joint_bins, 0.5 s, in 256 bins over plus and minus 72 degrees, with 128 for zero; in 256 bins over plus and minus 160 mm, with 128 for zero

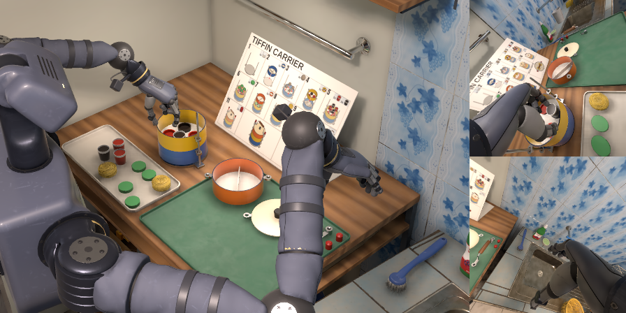R joints 84 46 -53 104 -117 99 -134, 569 -228 392, 0 0 -100, 100 0 0, 96, tips 15 -12 123, 21 106 124, 4 106 125, -13 107 122, -28 104 102. L joints 85 86 -101 90 120 -45 -51, 488 468 145, 3 -2 -100, -77 63 -3, 24, tips 15 -20 124, 15 -74 125, 6 -43 74, -10 -40 65, -22 -39 57. Torso joints 710. Base. Camera -93 -1064 1332, 36 69 -63, 88 -47 -1

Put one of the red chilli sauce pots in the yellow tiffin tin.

128 128 128 128 128 128 128 255 128 128 128 128 128 128 128 128 128 128 128 128 128 128 128 120 145 123 123 149 128 96 65 128 128 128 128 128 128 128 128 128 128 128 128 129 128 130 128 128 128 128
